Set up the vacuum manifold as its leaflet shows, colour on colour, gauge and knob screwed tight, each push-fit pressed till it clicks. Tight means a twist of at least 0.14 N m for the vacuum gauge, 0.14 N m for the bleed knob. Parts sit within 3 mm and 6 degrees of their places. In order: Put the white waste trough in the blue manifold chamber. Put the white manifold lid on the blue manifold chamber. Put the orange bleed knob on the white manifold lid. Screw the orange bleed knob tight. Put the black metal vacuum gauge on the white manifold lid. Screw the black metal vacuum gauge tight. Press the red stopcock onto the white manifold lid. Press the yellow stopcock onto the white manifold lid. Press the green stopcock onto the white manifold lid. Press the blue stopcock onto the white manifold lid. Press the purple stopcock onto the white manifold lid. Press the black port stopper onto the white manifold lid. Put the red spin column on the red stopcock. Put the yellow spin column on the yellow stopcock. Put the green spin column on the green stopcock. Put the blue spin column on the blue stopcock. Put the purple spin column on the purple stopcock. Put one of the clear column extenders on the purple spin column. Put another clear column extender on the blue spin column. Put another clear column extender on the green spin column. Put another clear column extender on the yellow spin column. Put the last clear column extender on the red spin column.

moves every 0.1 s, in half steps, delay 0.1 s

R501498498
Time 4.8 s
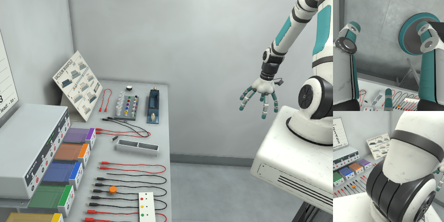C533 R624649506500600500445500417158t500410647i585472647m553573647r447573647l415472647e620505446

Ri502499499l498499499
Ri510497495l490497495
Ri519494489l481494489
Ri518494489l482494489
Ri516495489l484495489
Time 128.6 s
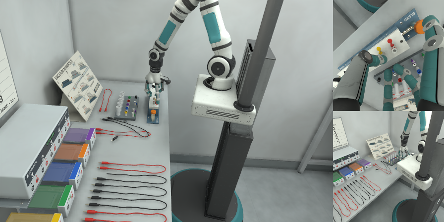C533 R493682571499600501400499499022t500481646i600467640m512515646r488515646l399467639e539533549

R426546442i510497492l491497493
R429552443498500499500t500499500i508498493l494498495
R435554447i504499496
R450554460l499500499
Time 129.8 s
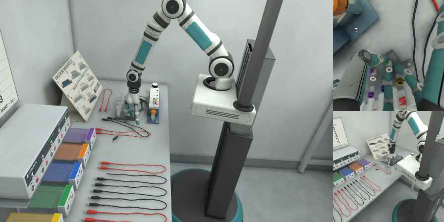C533 R470705553500600501400500499025t500479646i612464629m512516646r488517647l389464631e514551545

hold
R501502502t500503500m498498500r502497500
R501504502t500505500m498497500r503496500
Rm497497500r503496500
Rt500505500m497496500r503496500
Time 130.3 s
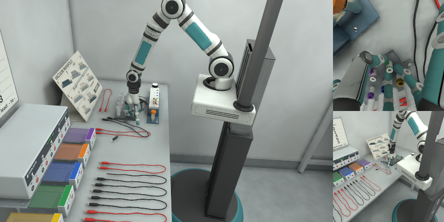C533 R470706553500600501400500499019t500483647i612464629m510514646r490514647l389464631e513551545

Rt500499500m497496500r503496500
R502494501t500501499m500499499r501499499
R502484501t500512493i498500502m494492494r506492494l500501500
R505472504t500524485i496501504m489486488r511485487l503501502
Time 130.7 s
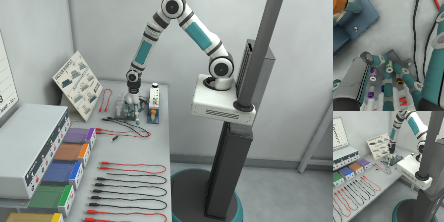C533 R470704553500600501400500499015t500483646i612464630m510512646r491512647l389464631e514550545

R518462518t500529480i494502505m485480484r515480483l505502505
R531452535t500527481i494502505l506502505
R547448552t500526481i494502505l505501503
R558450564i494502505m485481484l504501503
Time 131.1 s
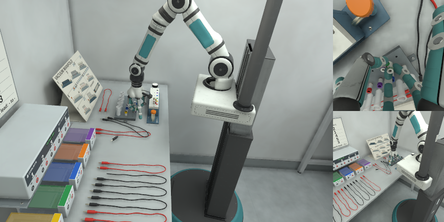C533 R476695560500600501400500499013t500486645i606466635m509512646r492511646l397467638e523542547

R564454572i494502504l504501503
R565456574t500525482i494502504l506502504
R565458574i494502504l503501502
R564464572i493502504
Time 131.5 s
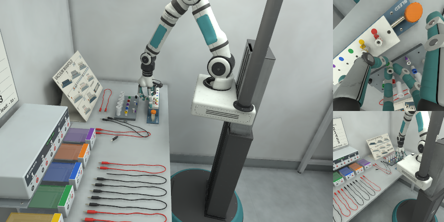C533 R490685576499600500400499499013t500486645i599468640m509512646r491511646l403468641e537535553

R557488561l501500500
R544512547
R527526527i496501502r515481484l502501501
R509526511i496501502l504501502
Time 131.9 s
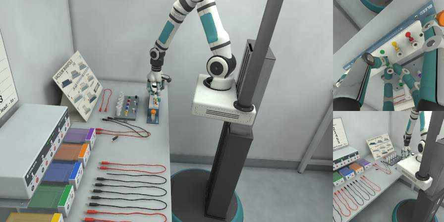C533 R499686586500600500400500499013t500486645i593470643m509512646r491511646l404469642e541535558

R501516502500500500500
hold
Rm484481483l503501502
hold
Rt500528478m482478480r517479480l502501501
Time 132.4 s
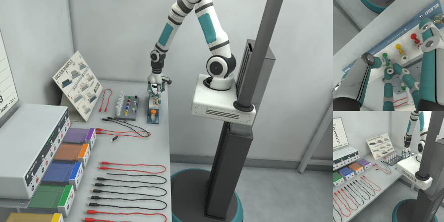C533 R499688586500600500400500499013t500486645i590471645m509512646r491511646l408470644e539536559

R504500499499500502500t500530476m481476478r519477478l500501500
R506500500499500504500t500531475m481476477r519476478
R506502500l501500500
R502504499r519476477l501500500
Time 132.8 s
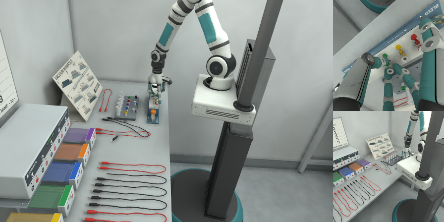C533 R500689586498600500400498499013t500486645i590471645m509512646r491511646l409471645e540536560

R502510499
R502514501l501500500
R502518501
R502518501
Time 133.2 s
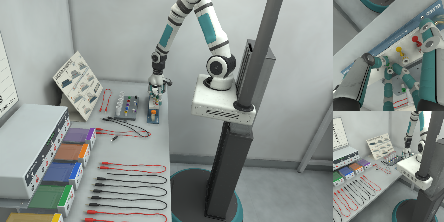C533 R500691586498600499400498499012t500487645i590471645m509512646r491511646l410471645e538537561

R502522501
R502524499t500531474m482477479r518476478
R502524499
hold
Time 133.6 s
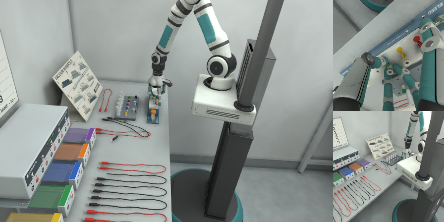C533 R500692586498600500400498499012t500486645i590471645m509511644r491510645l411471645e537538562

hold
R502508499t500517489m490487491r510487491
R502494499t500501500m499500500r501500500
R502494499t500499500m500500499r500500499
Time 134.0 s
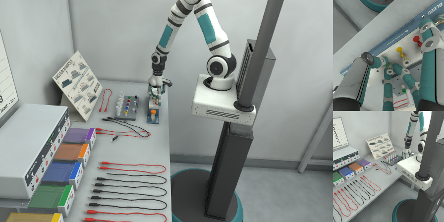C533 R500691586498600500400498499014t500485645i590471645m510512645r491511646l411471645e538537561

R502496499m500500499r500500499
R502494501t500500499
R502492501t500500499m500500499r500500499
R502484501t500499499m501500499r500500499
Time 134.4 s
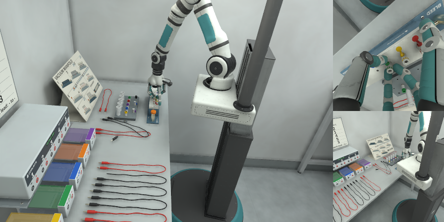C533 R500691586498600499400498499018t500483645i590471645m511513645r490513645l411471645e538537561

R502472501
R494458498
R482452499
R452470500501500498500t500499501i511497494m500502501r498503501l489496494
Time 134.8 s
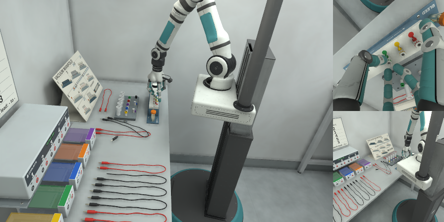C533 R499684586498600500400498499018t500482644i590471645m511513644r490513645l411471645e542534558

R423498500t500498502i515495491m501503502r498504502l487496492
R410524500t500497502i515495491l487496492
R412540501i511496491m501502502l488496492
R423556500500500500500i508498493l491497494
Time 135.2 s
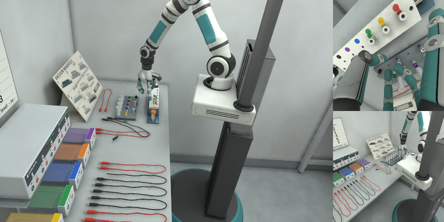C533 R479686586500600500400500499024t500480646i606465635m512516646r488516646l396466636e531540558

R437566500t500499500i504499497r500501500l492498493
R463566499i505499496m500501500
R484560499l497499497
R496544501i504499496
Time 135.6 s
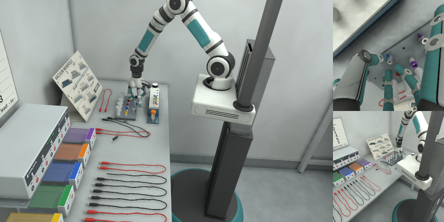C533 R470701586500600500400500499026t500479646i610464632m512517647r488517646l391465633e519552562

R502530501500500500500i503499497
R502514501
Ri503499497l496499497
R502498499
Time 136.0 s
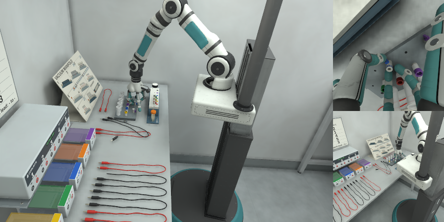C533 R469705586500600500400500499026t500479646i611464631m513517647r488517646l389464631e516555563

Rl498499498
hold
hold
R502502501t500503500i502499498m498497500r502497500
R501504502t500506500m497496500r503496500
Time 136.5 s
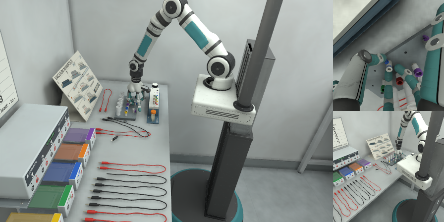C533 R470705586500600500400500499026t500479646i611464631m513517647r488517646l387463629e516555563

Rt500504500m497496500
Rt500505500m497496500r503496500
Rt500499500m497495500r503496500
R502496501t500505498m497496498r503496498
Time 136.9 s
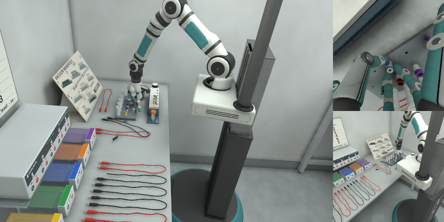C533 R470706586500600500400500499017t500483647i612464630m510514647r491513647l387463629e516555563

R502488501t500516490i498501502m491489491r508489491l503501503
R502476499t500526482i495502504m486482484r513483485l506502505
R504460499t500528479i492502506m485480482r514481483l507503506
R510446503t500526480i492502506m485480483l506502505
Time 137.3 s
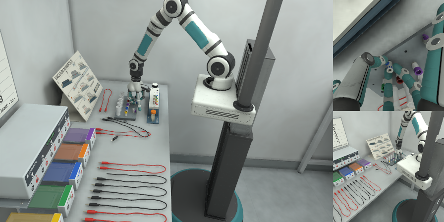C533 R470702586500600500400500499013t500485646i608465634m509512646r492511646l391464633e519552562

R525434508t500526481i496501503l506502505
R542430513t500525482i499501501l506502505
R563442519l506502504
R577458523i501500499r515481484l505502503
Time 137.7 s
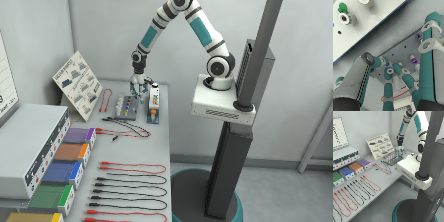C533 R476688588500600500400500499013t500486645i599468641m509512646r491511645l398467638e530541560

R584474525
R584488525l505502503
R571504521l506502503
R554514516
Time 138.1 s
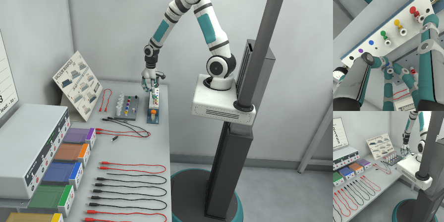C533 R494684594500600500400500499013t500486645i596469643m509512646r491511645l403469642e540536561

R531520509l505501502
R513522504r515482484l504501502
R504514499
hold
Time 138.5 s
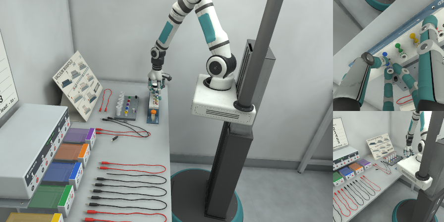C533 R500688595500600500400500499013t500486645i595469643m509512646r492511645l409471644e539537564

hold
hold
R504500501496500505500t500529478m481477478r518478480
R504500501493500508500t500530476m480476476r518477478
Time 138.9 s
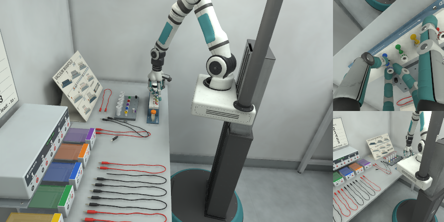C533 R499688595500600500400500499013t500486645i595469643m509512646r492511645l411471645e540537564

R504502501
R502504501t500530476r519477478
R502508501
R502512501
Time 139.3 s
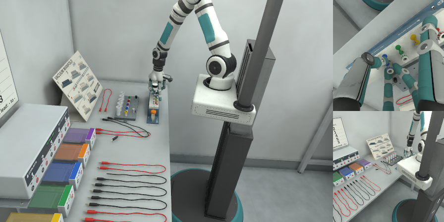C533 R500689595497600497400497499012t500486645i595469643m509512646r491511645l411471645e540538565

R502518499499500502500
R502520499
R502522499
R502524499t500531475m482476478r518477479
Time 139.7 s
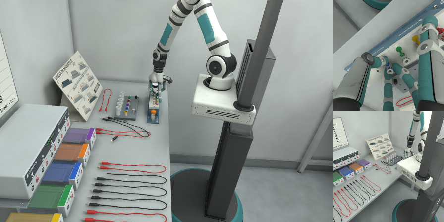C533 R500692595495600497400495499012t500486645i595469643m509511645r492511645l411471645e538539567

R502524501
hold
hold
R501508498t500517489i502499499m490487491r509487491
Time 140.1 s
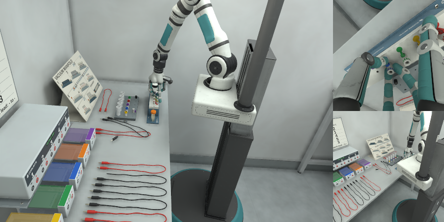C533 R500692595495600497400495499012t500486644i595469643m510511645r492511644l411471645e538539567

R501494498t500500501i501500500m500499500r500499500
R500494500t500499500m501500500r501500500
R502494501r500500499
Rt500500499m500500499r500500499
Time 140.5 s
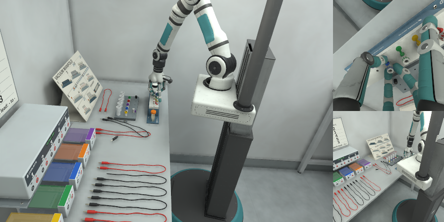C533 R500691595496600497400496499017t500483646i595470644m511513646r491512646l411471645e539539566

R502492499t500500499i502499499m500501499r500501499l498499499
R502484499t500499499i504498497m501502499r499502499l496499498
R501474498t500499499r499502499
R497460495501500498500i503499498
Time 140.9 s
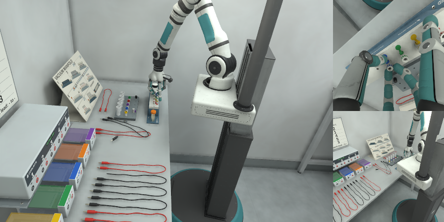C533 R500688595496600497400496499020t500482645i597468642m512514645r490514645l408470644e541537564

R489452486t500499501i505499497m500501501r499501501l494498497
R469470465502500499500t500498501i509497493m500502501r499502501l488496493
R450498445502500499500t500498501i511497492m500502501r499502501l487496491
R438520435501500498500t500498501i508497493r499502501l489496492
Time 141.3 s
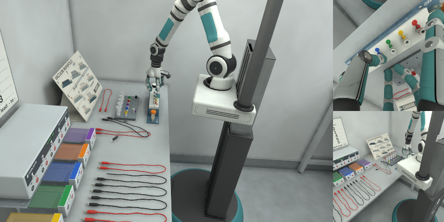C533 R493682588497600498400497499023t500481646i604467637m512516646r488516645l397467638e541534558

R436534435501500498500l492497493
R440540436501500498500t500499501i507498494l493498494
R442542436502500499500i507498494
R443544439
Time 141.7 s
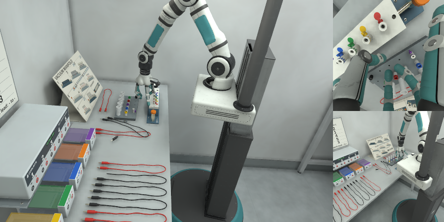C533 R479691574500600500400500499025t500479647i610464632m512516646r488517646l390465632e528541554

R448544445500500500500i502499497m500501501l496499496
R462546459
R478546475i501499498
R491538489i502499498
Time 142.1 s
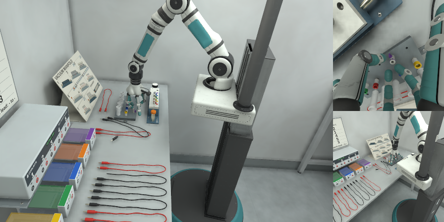C533 R470700565500600500400500499026t500479647i610464632m512517647r488517646l390464632e519547551

R499526498i502499498
R504514501
Ri504499496
hold
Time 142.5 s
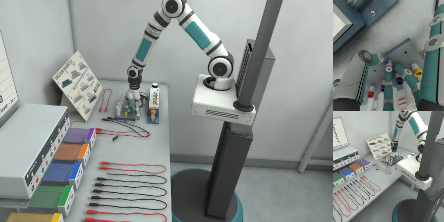C533 R470705564500600500400500499026t500479647i609464633m512517647r488517646l390464632e515552551

hold
R501500502t500504500m498496500r501498501l498499497
R501502502t500505500i503499497m497495500r503495501
Rt500505500m497495500r503496501
Rt500505500m496495500r504495500
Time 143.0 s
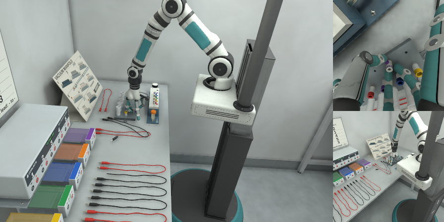C533 R470705564500600500400500499019t500483647i609464632m511514647r489515647l391465633e514552551

Rt500505497m497496497r503496497
R502496501t500516490i501500499m491488491r509488491l498499499
R502486501t500525482i498501502m486481484r513482485l501500501
R503474503t500526481i495502504m485480483r514481484l505501504
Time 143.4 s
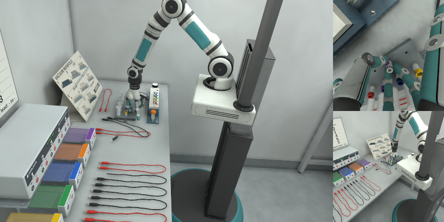C533 R470705564500600500400500499014t500485646i609465633m509512646r491512646l391464633e515551551

R512462516i494502505m485480483r515481484l506502505
R524454530i494502504l506502505
R539450550i494502504l505502504
R551452566
